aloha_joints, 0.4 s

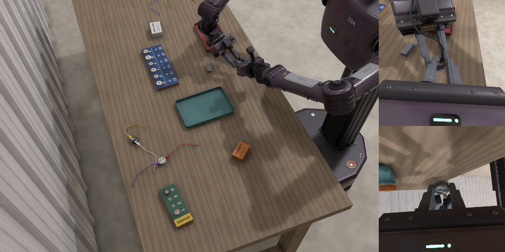R joints 92 56 -113 80 -65 61 4, 452 -221 68, -32 77 -55, -92 -38 0, 28. L joints 91 16 -116 96 -6 9 -96, 443 -204 88, -1 -86 -51, -100 1 1, 18. Torso joints 710. Base. Camera 1080 844 1380, -19 -53 -82, -92 40 -4
[1.596, 0.274, -2.023, 1.667, -0.100, 0.157, -1.682, 0.16, 1.603, 0.978, -1.966, 1.399, -1.140, 1.065, 0.078, 0.26, 0.710, 0.000, 0.000, 0.000]

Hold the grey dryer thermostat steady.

[1.623, 0.269, -2.019, 1.702, -0.145, 0.094, -1.643, 0.16, 1.612, 0.978, -1.970, 1.416, -1.136, 1.029, 0.064, 0.00, 0.710, 0.000, 0.000, 0.000]
